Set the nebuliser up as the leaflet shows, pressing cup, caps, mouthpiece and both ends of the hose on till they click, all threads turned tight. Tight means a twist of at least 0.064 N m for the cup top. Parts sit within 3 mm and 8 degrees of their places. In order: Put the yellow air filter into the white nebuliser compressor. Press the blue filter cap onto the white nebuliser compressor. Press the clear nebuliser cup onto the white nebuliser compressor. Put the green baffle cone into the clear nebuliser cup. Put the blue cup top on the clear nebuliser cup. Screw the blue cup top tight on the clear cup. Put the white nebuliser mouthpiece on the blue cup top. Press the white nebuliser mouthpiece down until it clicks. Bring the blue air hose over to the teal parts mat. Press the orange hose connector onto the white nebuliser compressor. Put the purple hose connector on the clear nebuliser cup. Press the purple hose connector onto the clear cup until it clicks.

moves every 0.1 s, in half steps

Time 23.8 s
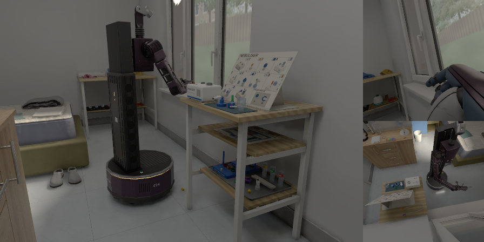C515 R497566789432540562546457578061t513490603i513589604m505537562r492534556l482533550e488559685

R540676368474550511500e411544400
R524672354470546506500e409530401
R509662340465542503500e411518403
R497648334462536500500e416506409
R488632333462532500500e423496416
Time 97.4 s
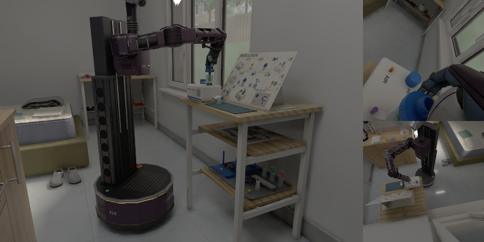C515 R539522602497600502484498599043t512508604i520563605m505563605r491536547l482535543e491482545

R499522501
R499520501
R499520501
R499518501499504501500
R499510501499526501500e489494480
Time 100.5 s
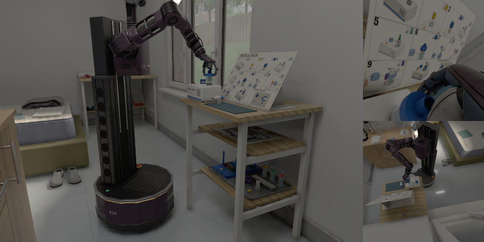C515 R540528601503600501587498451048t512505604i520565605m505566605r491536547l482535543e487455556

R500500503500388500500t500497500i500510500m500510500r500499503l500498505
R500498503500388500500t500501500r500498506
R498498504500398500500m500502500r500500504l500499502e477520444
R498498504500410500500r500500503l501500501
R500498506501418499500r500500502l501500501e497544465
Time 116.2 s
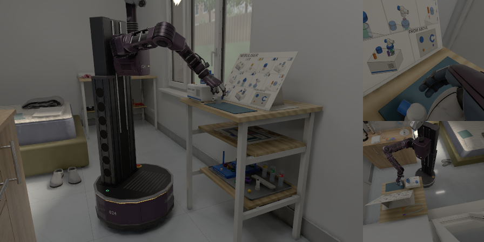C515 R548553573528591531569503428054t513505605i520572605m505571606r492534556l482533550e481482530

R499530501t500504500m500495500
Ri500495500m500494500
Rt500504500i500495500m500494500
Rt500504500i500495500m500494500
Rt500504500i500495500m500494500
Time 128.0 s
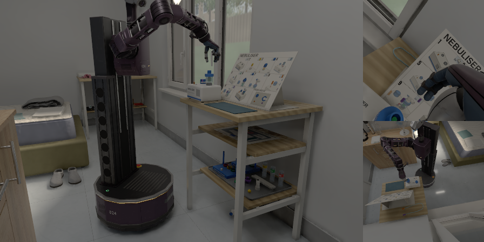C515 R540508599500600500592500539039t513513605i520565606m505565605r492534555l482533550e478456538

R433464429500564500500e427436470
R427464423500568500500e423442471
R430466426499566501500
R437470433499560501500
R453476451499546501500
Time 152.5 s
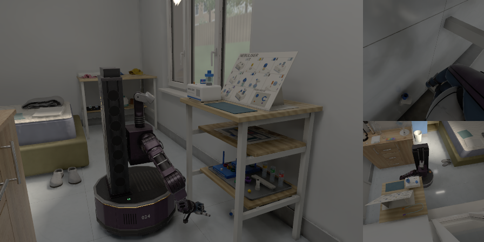C515 R535732573593537501485536592060t512490603i512589604m505537562r492534555l482533550e491650517

B501498520
hold
hold
hold
hold
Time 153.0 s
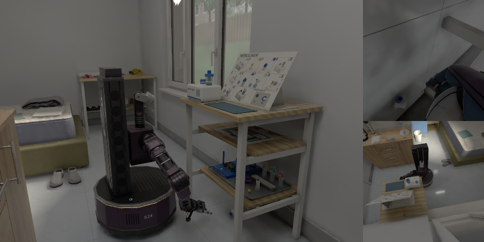C515 R537732578593537505480536591060t512490603i512589604m505537562r492534555l482533550e495650519

R515514513t500509501i500495501
R532530528t500516501i500489501
R546540539t500515501i500487501
R551542542500500497500t500512500i500487500
R551540542t500513500i500488500
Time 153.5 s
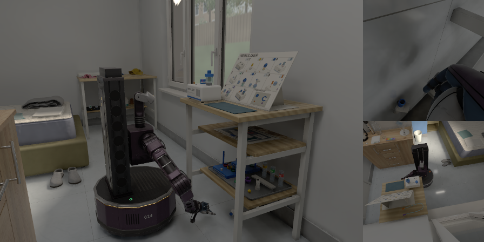C515 R545739585593537506481536591037t513506605i512575605m505537562r492534555l482533550e497658525

R551538542t500506500i500488500
R547532538t500505500i500495500
R546528537500502500500t500502500i500496500
R543526534
R543524534t501500500
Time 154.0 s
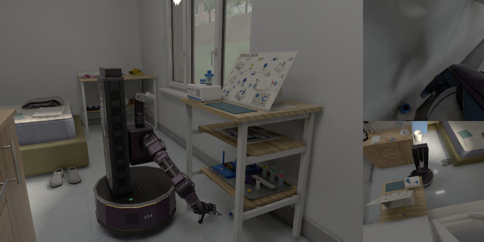C515 R557747595593536505482536592024t512514605i513564605m505537562r492534555l482533550e501669536

R543522534t501507499i501491499m500500499r500500499l500500499
R544520535t500504499i500495499m501500500r500499500l501500500
R542520532t500512498i501489498m500500498r500500498l500500498
R536516526t499498501i499505501m500500501r500500501l500500501
R524510516t500496501
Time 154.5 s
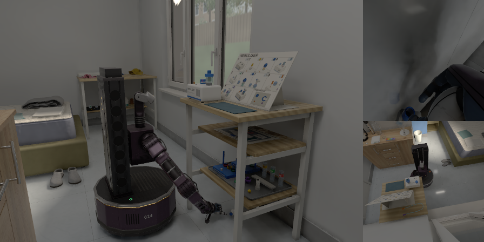C515 R567752602593536505481536592011t513522603i513555604m505536561r492534554l482533549e505675548

Rl500500501
Rt500497500
hold
hold
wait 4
R513502502
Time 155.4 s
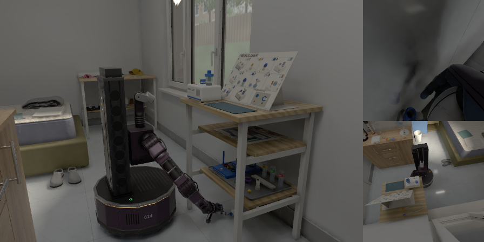C515 R569753604593536505481536592021t513516604i512563606m505536563r492534556l482533550e505676549

R524506505
R528508506501500499500
R528506506
R527506505
R525504504
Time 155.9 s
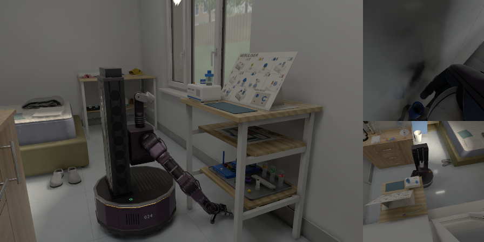C515 R576755605593535505482535592021t513516604i512563606m505536563r492534556l482533550e508677556

hold
R506498500
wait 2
Rt500506500i500493500
hold
Ri500493500
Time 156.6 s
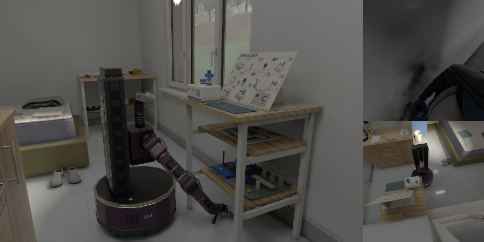C515 R577755605593535505482535592014t513521605i512558606m505536563r492534556l482533550e509677558

Rt500505500i501493500
Rt500504500i501493500
Rt500504500i501493500
Rt500504500i501493500
Rt500505499i501493498
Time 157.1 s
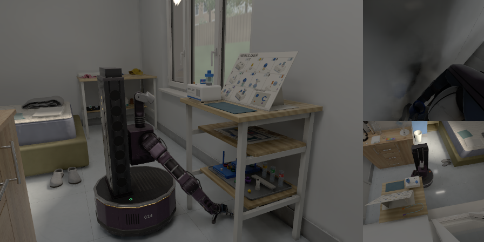C515 R577755605593535505482535592007t513524605i513551607m505536563r492534556l482533550e509677558

Rt501513496i502486494m500500498r500500498l500500498
Rt502521492i503480490m500500497l501500498
Rt502522492r500500497
Rt502522492i502479491m500500497l501500498
Rt504521492m500500497r500500498
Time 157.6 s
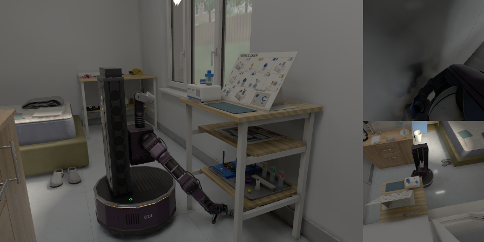C515 R577755605593535505482535592004t509526604i518549606m505537559r492534553l483533547e509677558

Rt507520492i499479490r500500498l500500498
Rt509520493m500500497r500500498l500500498
hold
Ri503480491m500500497r500500498l500500498
hold
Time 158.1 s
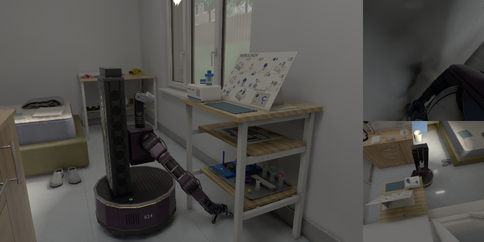C515 R577755605593535505482535592005t516525605i513549605m505537555r492534550l482533545e509677558

hold
R493486498t500522492m500501498r500501498l500501499
R485474495
R471470486e484484446
R457472478e480482441
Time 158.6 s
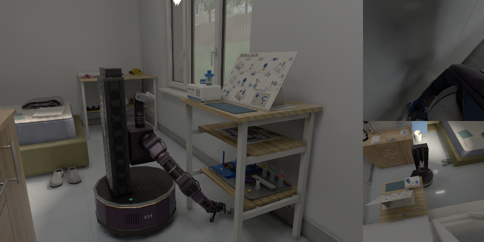C515 R573751603593536505482535592006t515525604i514549606m505538553r492535548l482534543e507675552

R444476470e476480437
R437480463t500521492r499501499l500501499
R435482463
R436478461
R437474460
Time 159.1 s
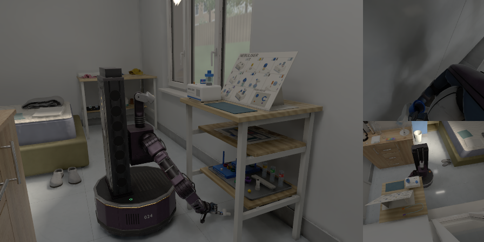C515 R558746594593536505482535592006t514525604i514549606m505538553r491535547l482535543e501669536

R439472459
R439466459
R439460456
R442456453
R446456455
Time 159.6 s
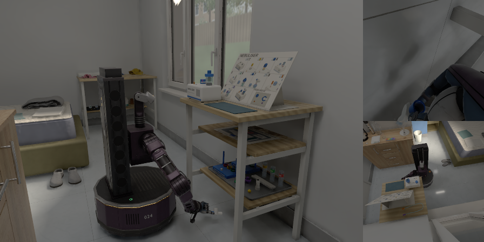C515 R542736583593536505482535592006t514525604i514549606m505538553r491536547l482535543e496658524

R454458461
R464464468
R479478481
hold
hold
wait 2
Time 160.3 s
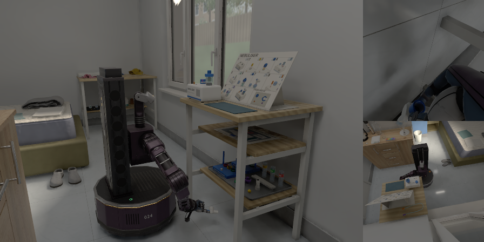C515 R536730577593535505482535592006t514525604i514549606m505538553r491536547l482535543e493649518

hold
B499498493
B496495480
B493492464
B490490451
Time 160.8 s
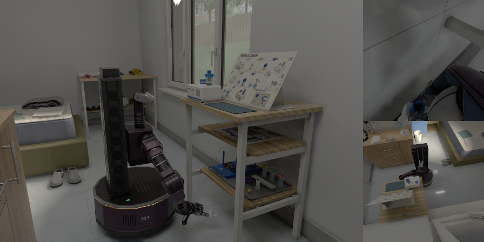C515 R533730566593535498488535593006t514525604i514549606m505538553r491536547l482535543e487649512

B487488440
B486486433
B485485427
B485485426
B485485427
